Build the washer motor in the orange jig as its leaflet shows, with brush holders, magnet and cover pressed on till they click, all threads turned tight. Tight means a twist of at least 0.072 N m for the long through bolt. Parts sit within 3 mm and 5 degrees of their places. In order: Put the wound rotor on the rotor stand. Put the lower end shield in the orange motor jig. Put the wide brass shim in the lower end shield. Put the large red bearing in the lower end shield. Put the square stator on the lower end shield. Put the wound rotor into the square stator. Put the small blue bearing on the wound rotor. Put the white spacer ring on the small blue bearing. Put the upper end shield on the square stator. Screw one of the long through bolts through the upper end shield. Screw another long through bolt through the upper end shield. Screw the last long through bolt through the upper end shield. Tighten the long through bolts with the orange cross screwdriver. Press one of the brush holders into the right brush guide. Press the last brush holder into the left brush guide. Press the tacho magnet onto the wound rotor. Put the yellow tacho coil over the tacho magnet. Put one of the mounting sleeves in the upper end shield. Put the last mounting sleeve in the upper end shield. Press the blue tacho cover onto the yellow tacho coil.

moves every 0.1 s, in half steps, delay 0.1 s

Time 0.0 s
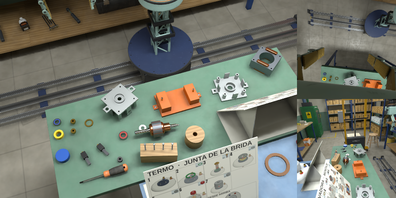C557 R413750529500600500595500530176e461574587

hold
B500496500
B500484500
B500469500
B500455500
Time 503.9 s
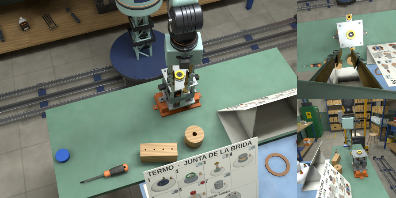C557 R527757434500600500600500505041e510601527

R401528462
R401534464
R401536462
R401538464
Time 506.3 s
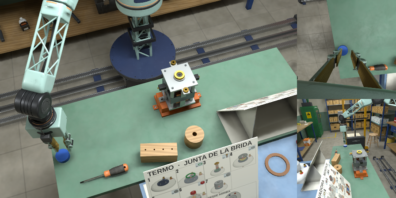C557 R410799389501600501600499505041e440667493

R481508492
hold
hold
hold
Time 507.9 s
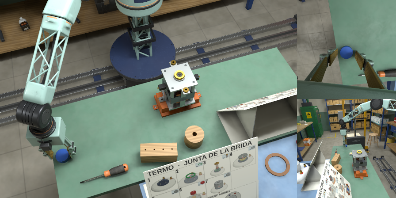C557 R407813388500600500600500505078e438680491

hold
hold
hold
R500502500500500500468
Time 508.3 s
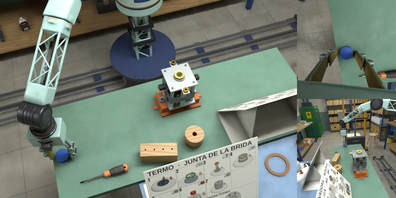C557 R407814388500600500600500505078e438681490

hold
R500500500
hold
hold
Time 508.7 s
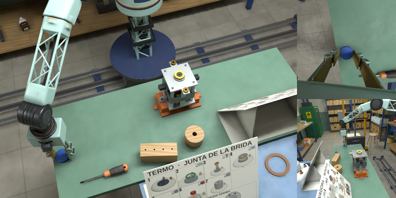C557 R407814388500600500600500505057e438681490

hold
R500498500
R500484500
R504464501
R519442510
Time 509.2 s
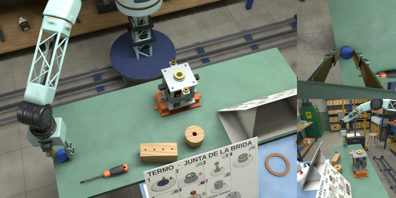C557 R407814388500600500600500505057e438680491

R539428521
R562424533
R578430541
R588444548
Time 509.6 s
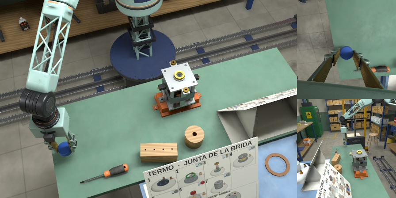C557 R414800391500600498600500505057e442662494

R595452551
R597456551
R597458551
R597458551
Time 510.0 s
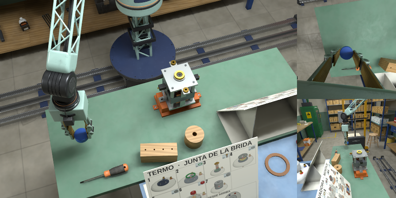C557 R432790402499600498600501504057e454641500

R597460551
R597460551
R597460553
R597460551
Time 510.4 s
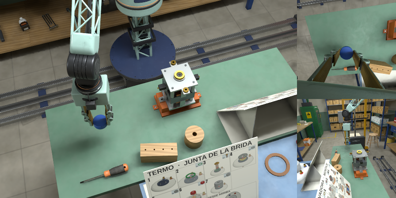C557 R452782412499600498600501504057e465625507

R597460551
R597460551
R597460551
R597460551
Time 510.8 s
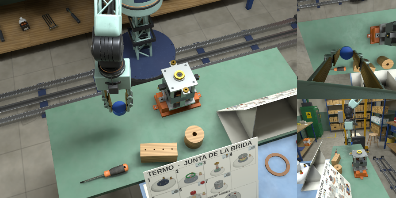C557 R472773423499600498600501504057e477612514

R597460551
R597460551
R597460551
R597460551
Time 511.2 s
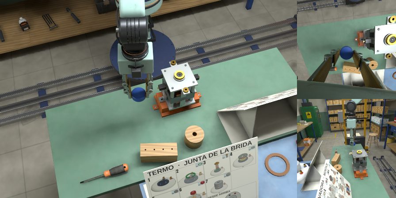C557 R494764435499600498600501504057e492599526

R599460548
R599462550
R597466549
R592474547
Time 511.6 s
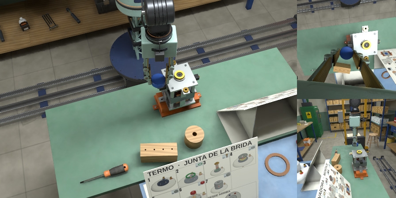C557 R511757445499600499600501504057e500593533

R584484542
R564504532
R543520521
R521532507
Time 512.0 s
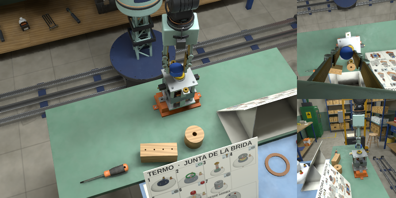C557 R529754454499600499600501505057e510590539

R506528501
R500516500
hold
hold
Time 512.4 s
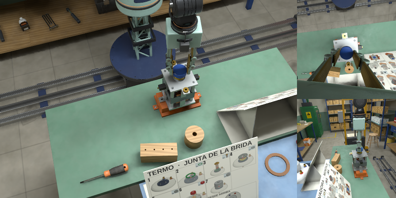C557 R531759455500600500600500504057e510592537

hold
hold
R500504500
R500508500
R500512498
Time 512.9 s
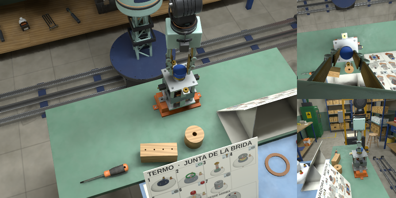C557 R531759455500600500600500505057e510592537

R502512498
R500512500
R500512502
R500512500
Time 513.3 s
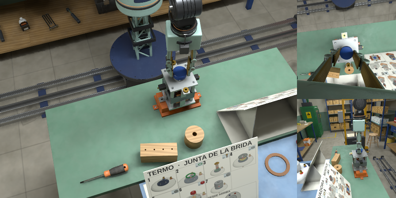C557 R531762455500600500600500505057e511593535

R500510500
R500510500
R500510500
R500512500
